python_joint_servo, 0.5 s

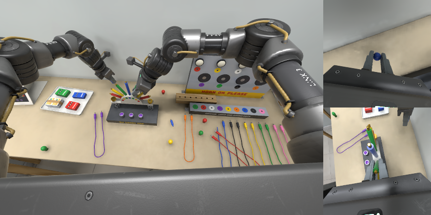R joints 89 9 -95 95 -49 -3 92, 510 105 176, 7 57 -82, 99 -12 1, 11. L joints 87 25 -112 56 -54 11 88, 698 275 63, 20 -16 -97, -63 -78 0, 21. Torso joints 758. Base. Camera 120 -2 639, 54 -2 -84, -4 -100 0
right.servo_j([1.553, 0.153, -1.666, 1.662, -0.863, -0.058, 1.597])
right.gripper.move(0.011)
left.servo_j([1.521, 0.428, -1.950, 0.975, -0.943, 0.196, 1.532])
left.gripper.move(0.021)
torso.move(0.758)
base.move(0.000, 0.000, 0.000)

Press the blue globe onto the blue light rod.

right.servo_j([1.562, 0.158, -1.661, 1.671, -0.869, -0.053, 1.605])
right.gripper.move(0.026)
left.servo_j([1.743, 0.490, -1.901, 1.252, -1.116, 0.222, 1.598])
left.gripper.move(0.000)
